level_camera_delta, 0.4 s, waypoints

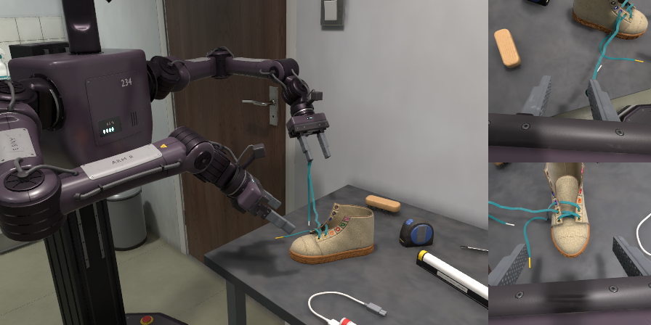R 70 430 812, 73 67 13, 17 0 -98, 107. L 198 388 1083, 25 76 -59, -92 1 -38, 46. Base. Camera 547, -1 35 94, 100 3 0

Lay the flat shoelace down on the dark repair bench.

R511503535501499496482 L500493495
